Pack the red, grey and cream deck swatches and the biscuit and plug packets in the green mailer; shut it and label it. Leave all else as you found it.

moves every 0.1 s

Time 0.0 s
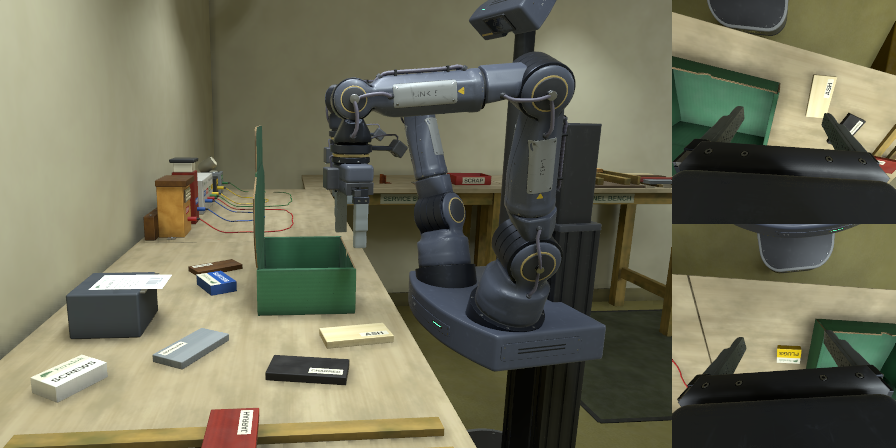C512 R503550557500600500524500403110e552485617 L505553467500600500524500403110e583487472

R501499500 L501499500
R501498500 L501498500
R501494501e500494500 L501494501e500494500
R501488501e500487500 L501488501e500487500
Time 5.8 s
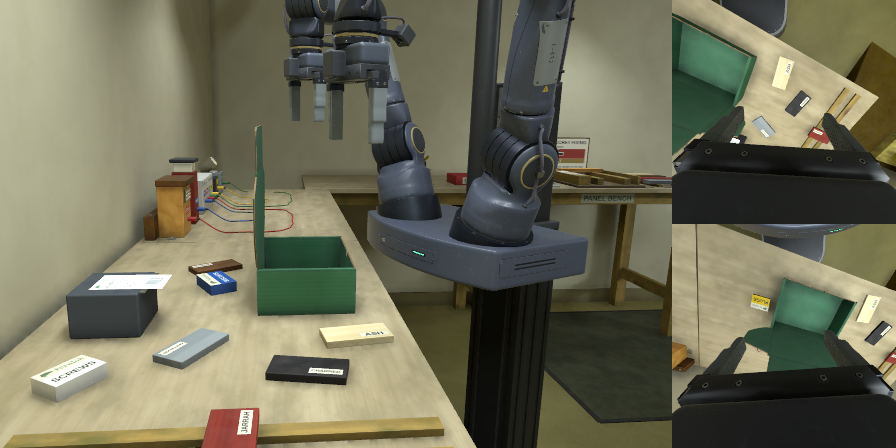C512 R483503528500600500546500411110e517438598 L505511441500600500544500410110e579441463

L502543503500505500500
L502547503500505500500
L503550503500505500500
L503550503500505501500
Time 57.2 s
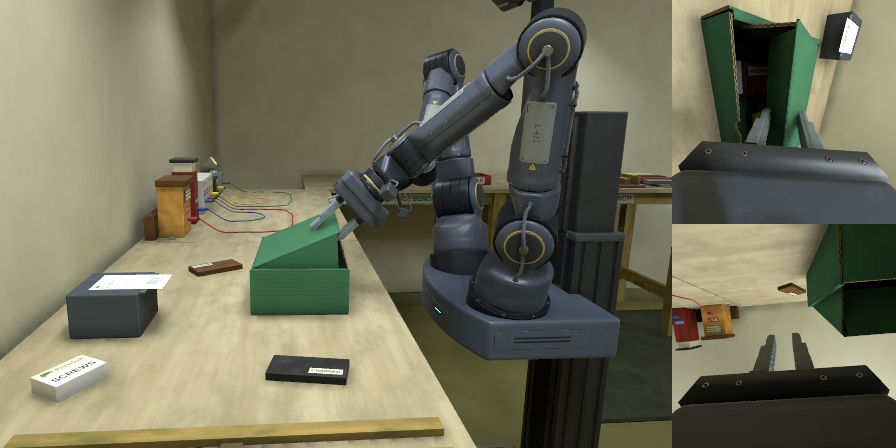C512 R495551552407536491509500400022e570470603 L491559497427568495432427495037e582472459

hold
hold
hold
R497500495505498497478 L503503500500499493506
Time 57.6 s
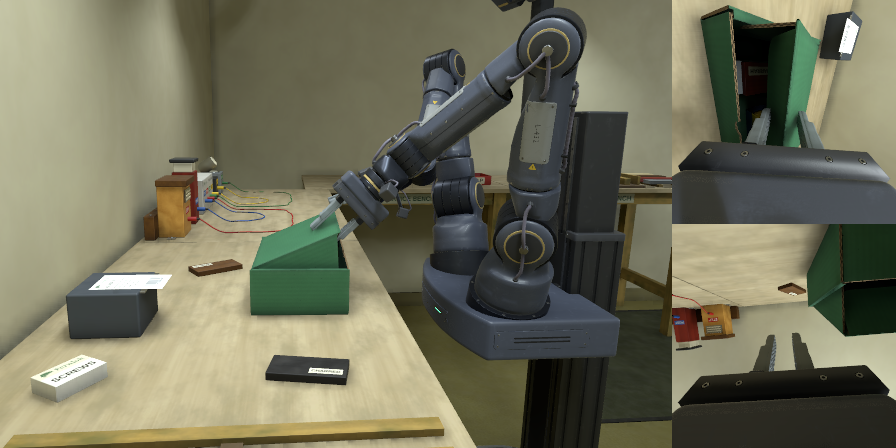C512 R495551552407536491510501400022e570470604 L491559497427569495432427495037e582472459

R493500490509496493500 L507505500500499485516
R491500487512495491500 L508506500501500481500
R492500486513493490500 L509505500502501481532
R492500486514492489500 L510504500502500481500
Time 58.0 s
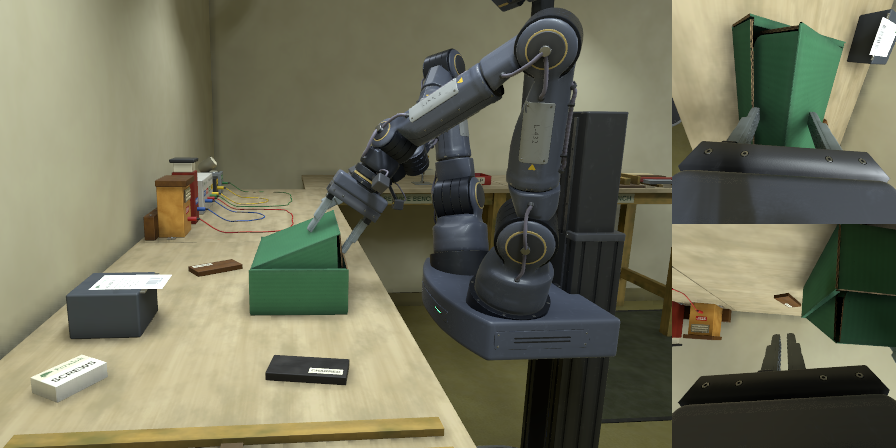C512 R491551546414550491519516403001e569470603 L494561497448585496415447494074e581472459

R492500487514491489500 L513503501501500481538
R493501488514490489500 L517504501501501484500
R494502489513490489500 L518506501501501489500
R495502490512489490500 L514512500
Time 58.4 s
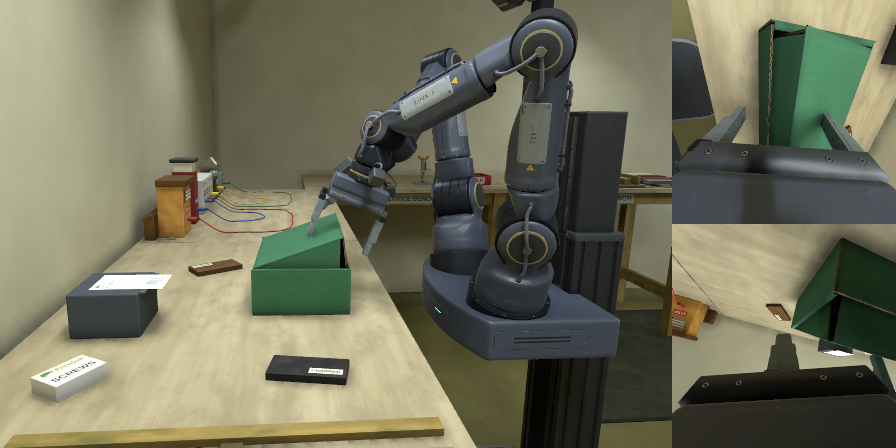C512 R488552541424564491535530411000e568470601 L500563497465594498407465494106e579472459

R495501491512488490500 L509517500500500498500
R495501491511487490500 L505519500
R495501492511487489500 L504518500
R496501493510486489500 L503516500
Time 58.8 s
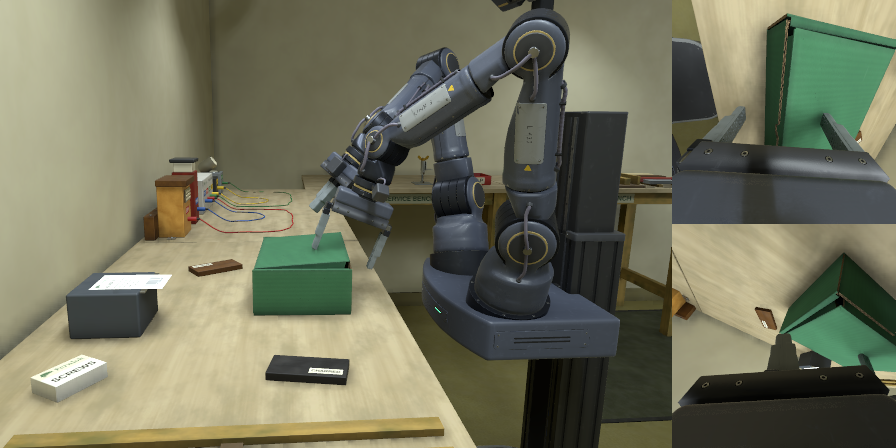C512 R486553538436576490555536425000e564470599 L502570497465594498407465494106e576472460

R496501493509486489500 L502513500
R495500494508485490500 L501508500
R495499494507485490500 L501503500
R495499495507484490500 L503499500
